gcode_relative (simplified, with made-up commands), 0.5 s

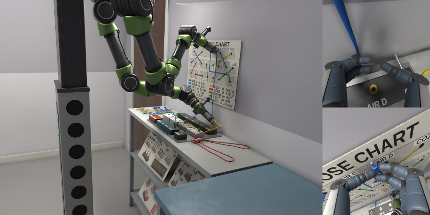R 675 72 1313, 88 -11 -47, -26 -93 -27, 0, tips 0 -8 129, 12 13 132, -12 2 129. L 671 38 907, 70 -26 -67, -35 -94 0, 16, tips 0 17 129, 12 -16 131, -12 -16 130. Base. Camera -215 -1118 1334, 41 88 -24, 91 -42 3

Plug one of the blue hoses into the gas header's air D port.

T1 G91 G1 X-0.1 Y-0.8 Z2.5 A0.0 B0.0 C0.0 S0.6
